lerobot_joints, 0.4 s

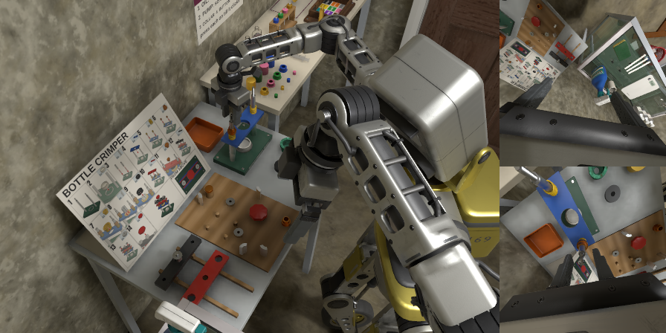R joints 91 77 -95 95 90 -87 -24, 418 -434 994, 1 0 -100, -68 73 0, 37. L joints -19 147 73 101 136 -97 64, 316 119 1349, 29 0 -96, 0 100 -1, 110. Torso joints 464. Base. Camera 386 533 1953, -1 -63 -78, -100 3 0
{"right_j1.pos": 91.4, "right_j2.pos": 76.7, "right_j3.pos": -94.5, "right_j4.pos": 95.4, "right_j5.pos": 89.9, "right_j6.pos": -86.5, "right_j7.pos": -24.1, "right_grip.pos": 34, "left_j1.pos": -18.7, "left_j2.pos": 146.7, "left_j3.pos": 73.2, "left_j4.pos": 101.3, "left_j5.pos": 136.3, "left_j6.pos": -96.7, "left_j7.pos": 64.4, "left_grip.pos": 100, "t1.pos": 464.2, "forward.pos": 0.0, "left.pos": 0.0, "turn_left.pos": 0.0}

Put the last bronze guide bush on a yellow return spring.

{"right_j1.pos": 99.9, "right_j2.pos": 75.0, "right_j3.pos": -95.2, "right_j4.pos": 98.0, "right_j5.pos": 93.2, "right_j6.pos": -93.9, "right_j7.pos": -17.6, "right_grip.pos": 34, "left_j1.pos": -18.7, "left_j2.pos": 146.8, "left_j3.pos": 73.3, "left_j4.pos": 101.1, "left_j5.pos": 136.3, "left_j6.pos": -96.8, "left_j7.pos": 64.3, "left_grip.pos": 100, "t1.pos": 463.5, "forward.pos": 0.0, "left.pos": 0.1, "turn_left.pos": 0.0}
